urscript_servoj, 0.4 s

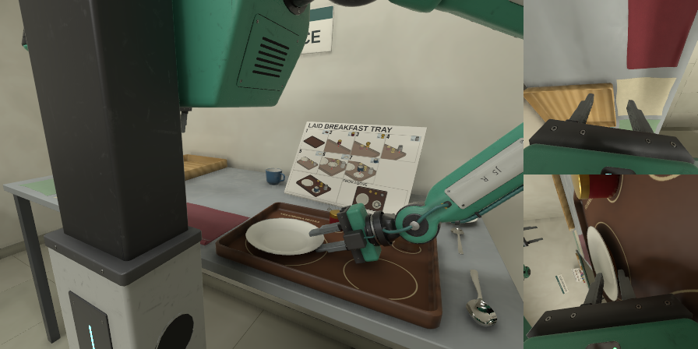R joints 59 60 -139 115 -142 -23 -104, 225 -170 33, 1 90 -43, 0 -43 -90, 28. L joints 69 87 -86 136 -115 88 -54, 370 434 243, 6 25 -97, -96 26 0, 62. Torso joints 790. Base. Camera -328 -342 335, 84 49 -25, 50 -86 0
servoj([1.0375, 1.0541, -2.4226, 2.0115, -2.4726, -0.4056, -1.8069]) # right
rq_move(191) # right
servoj([1.2101, 1.5226, -1.4975, 2.3792, -2.0019, 1.5382, -0.9378]) # left
rq_move(110) # left
set_torso([0.790])
set_base([0.000, 0.000, 0.0000])

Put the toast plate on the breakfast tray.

servoj([1.0445, 1.0558, -2.4321, 2.0074, -2.4788, -0.4130, -1.8004]) # right
rq_move(184) # right
servoj([1.2106, 1.5218, -1.4969, 2.3787, -2.0009, 1.5393, -0.9380]) # left
